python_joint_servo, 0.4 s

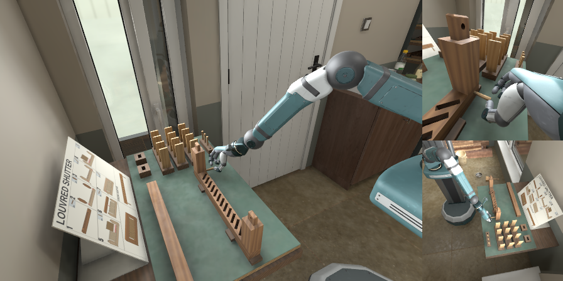R joints -39 60 85 -12 48, 585 478 38, -4 54 -84, 100 6 -1, 10, tips 18 29 107, 18 65 108, 6 43 74. Torso joints 653. Base. Camera -108 751 649, 79 -31 -53, -40 -92 -5
arm.servo_j([-0.688, 1.040, 1.492, -0.213, 0.833])
arm.gripper.move(0.010)
arm.move_thumb(0.018, 0.029, 0.107)
arm.move_index(0.018, 0.065, 0.108)
arm.move_middle(0.006, 0.043, 0.074)
torso.move(0.653)
base.move(0.000, 0.000, 0.000)

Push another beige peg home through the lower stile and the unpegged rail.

arm.servo_j([-0.676, 0.986, 1.546, -0.232, 0.677])
arm.move_middle(0.006, 0.044, 0.074)
